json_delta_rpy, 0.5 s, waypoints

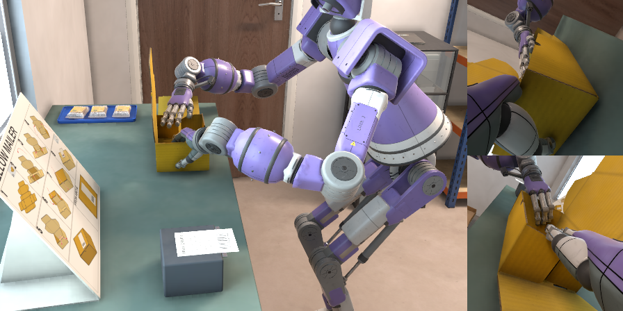R 541 -114 836, 3 35 -94, 34 88 34, 28, tips 51 105 75, 26 143 97, 4 153 102, -18 146 96. L 565 133 851, 53 -24 -81, 0 96 -28, 20, tips 14 -37 123, 21 -72 125, 4 -73 125, -12 -73 122. Base. Camera 613 1393 1480, -14 -89 -44, -99 14 2

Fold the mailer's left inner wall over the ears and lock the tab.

{"right": {"position": {"x": -0.9, "y": -1.5, "z": -14.7}, "rotation": {"roll": -1.8, "pitch": 1.9, "yaw": -0.1}, "grip": 0.31, "thumb": {"thumb_x": -1.1, "thumb_y": -0.8, "thumb_z": 2.8}, "index": {"index_x": 0.2, "index_y": -0.6, "index_z": 0.4}, "middle": {"middle_x": 0.0, "middle_y": 0.1, "middle_z": -0.1}, "ring": {"ring_x": -2.0, "ring_y": -8.1, "ring_z": 8.2}}, "left": {"position": {"x": 1.0, "y": -2.5, "z": 1.4}, "rotation": {"roll": 1.0, "pitch": -0.6, "yaw": -0.1}, "grip": 0.05, "thumb": {"thumb_x": 5.1, "thumb_y": -23.8, "thumb_z": -10.1}, "index": {"index_x": -0.6, "index_y": 7.4, "index_z": -1.8}, "middle": {"middle_x": 0.7, "middle_y": 6.8, "middle_z": -2.3}, "ring": {"ring_x": 0.0, "ring_y": 5.1, "ring_z": -1.9}}, "base": {"forward": 0.0, "left": 0.1, "turn_left": 0.0}}
